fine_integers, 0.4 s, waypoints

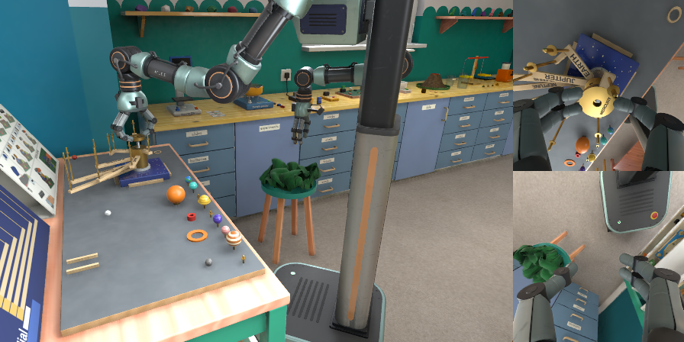R 175 -255 46, 0 -3 -100, 13 99 -3, 60, tips 0 -39 146, 12 38 146, -12 38 146. L 575 227 135, 0 0 -100, -36 -93 0, 38, tips 0 28 130, 12 -27 131, -12 -28 131. Base. Camera -139 1081 477, 33 -86 -39, -93 -36 1
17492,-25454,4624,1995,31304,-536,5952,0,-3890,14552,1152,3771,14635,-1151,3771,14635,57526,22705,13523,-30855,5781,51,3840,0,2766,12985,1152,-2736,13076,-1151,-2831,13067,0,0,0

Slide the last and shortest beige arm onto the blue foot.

17493,-25463,4619,1995,31299,-535,5982,0,-3874,14561,1152,3826,14649,-1151,3826,14649,57462,22693,11070,-30852,5780,39,2355,0,1038,12107,1151,-1537,12605,-1152,-1501,12568,-4,-14,1
